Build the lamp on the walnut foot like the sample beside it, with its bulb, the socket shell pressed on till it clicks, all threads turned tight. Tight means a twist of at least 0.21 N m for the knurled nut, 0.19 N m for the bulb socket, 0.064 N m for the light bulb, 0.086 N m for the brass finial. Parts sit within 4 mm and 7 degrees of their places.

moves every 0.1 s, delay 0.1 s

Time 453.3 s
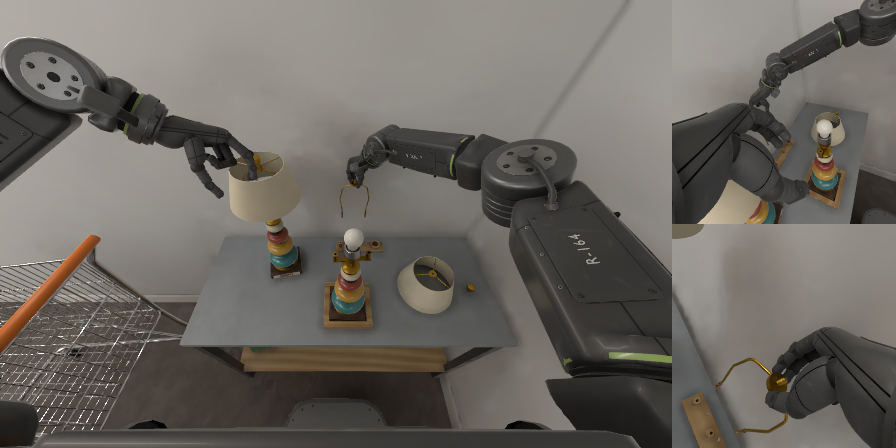C548 R516611395500600500455500590017t513524604i520554605m505553605r492536547l482535543e564547311 L459557326536588468433501426047t512491605i520431605m505431605r492466555l482468550e380549273 E500548

hold
hold
hold
L502498499
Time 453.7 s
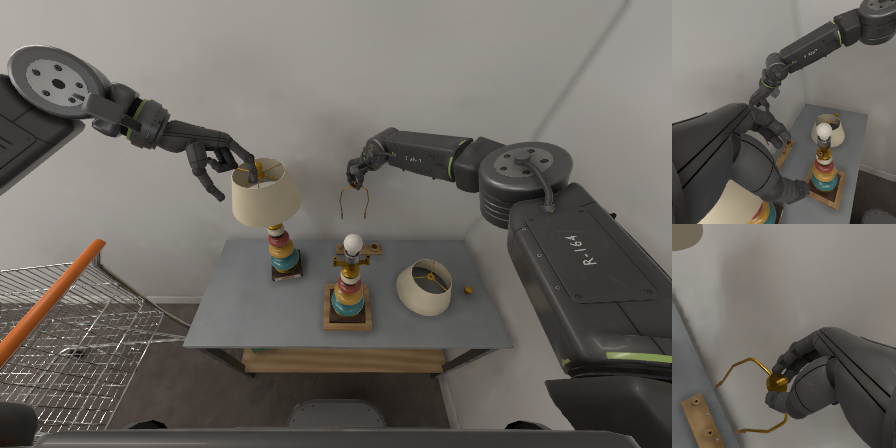C548 R516612395500600500455500590017t513524604i520554605m505553605r492536547l482535543e564549311 L459558326536588468433501426047t512491605i520431605m505431605r492466555l482468550e380550273 E500548

hold
hold
R502491483501501500500
R503484468501502499500
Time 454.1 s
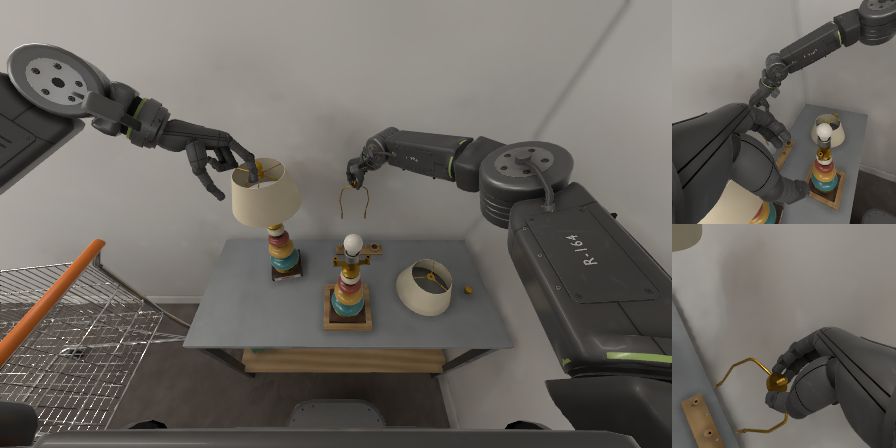C548 R516612395500600500455500590017t513524604i520554605m505553605r492536547l482535543e565548311 L459558326536588468433501426047t512491605i520431605m505431605r492466555l482468550e380550273 E500548

R502476452
R500472442
R496469438500499501500e534461481
R494468437500497501500
